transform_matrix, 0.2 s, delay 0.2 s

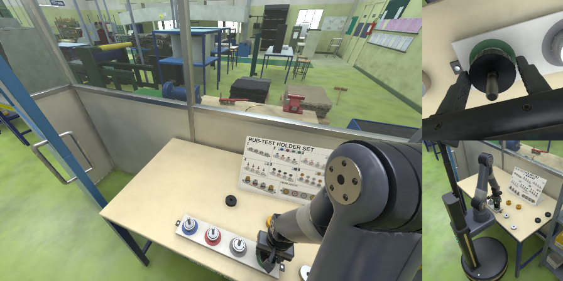R 290 63 55, -1 0 -100, -3 100 0, 65. Base. Camera 21 186 753, 74 29 -61, 37 -93 0
matrix: -0.999 -0.034 -0.008 0.290 -0.034 0.999 -0.001 0.063 0.008 -0.001 -1.000 0.055; gripper: 0.065
base: 0.000 0.000 0.000

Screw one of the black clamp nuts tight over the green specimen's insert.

matrix: -0.996 -0.089 -0.007 0.290 -0.089 0.996 0.003 0.063 0.007 0.003 -1.000 0.055; gripper: 0.047
